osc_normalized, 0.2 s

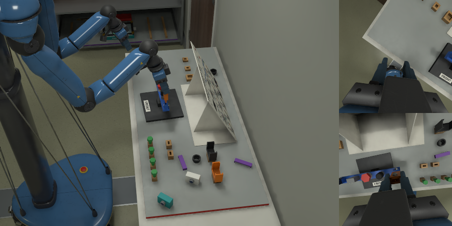R 539 -42 221, 30 1 -96, 6 -100 1, 25. L 388 363 179, 31 15 -94, 44 -90 0, 41. Base. Camera 387 -1350 1348, 9 71 -70, 99 -12 0

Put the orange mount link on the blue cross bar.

[-0.002, 0.005, -0.042, -0.012, 0.000, 0.000, 0.70, 0.000, 0.000, 0.000, 0.000, 0.000, 0.000, 0.13, 0.000, 0.000, 0.000]
